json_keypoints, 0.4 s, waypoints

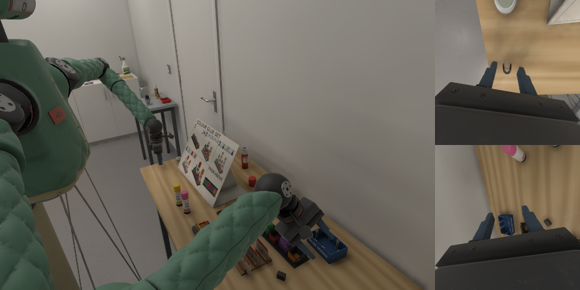R 822 -445 210, 57 -15 -81, -82 -24 -53, 60. L 393 474 37, 0 0 -100, 0 -100 0, 44. Base. Camera 500 -892 756, 15 89 -44, 98 -20 -7
{"right": {"points": [753.8, -426.3, 307.1, 854.2, -435.1, 230.8, 789.3, -454.3, 189.1]}, "left": {"points": [392.7, 473.9, 157.2, 392.9, 441.9, 37.3, 392.8, 505.7, 37.2]}, "base": [0.0, 0.0, 0.000]}

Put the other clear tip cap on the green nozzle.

{"right": {"points": [753.3, -426.6, 307.4, 853.8, -435.4, 231.1, 788.9, -454.5, 189.3]}, "left": {"points": [392.0, 474.4, 137.7, 392.2, 442.6, 17.7, 392.2, 506.3, 17.7]}, "base": [0.3, -0.2, 0.000]}
